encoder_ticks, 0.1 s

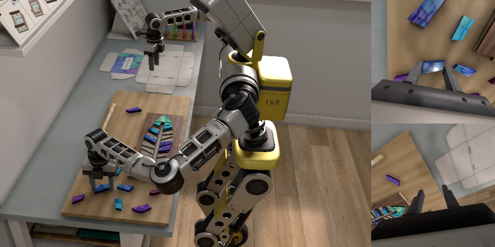R joints 102 80 -105 106 92 -87 -137, 389 -402 169, 0 0 -100, -29 -96 0, 45. L joints 58 41 -67 83 -114 89 128, 493 245 39, -1 1 -100, -100 -1 1, 52. Torso joints 429. Base. Camera 180 1257 1097, 3 -80 -60, -100 -6 3
3211,2953,858,3254,3089,1060,489,45,2709,2516,1290,2993,756,3058,3503,52,429,0,0,2048

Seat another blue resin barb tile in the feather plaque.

3211,2953,858,3254,3089,1060,489,45,2709,2516,1290,2993,756,3059,3503,44,429,0,0,2048
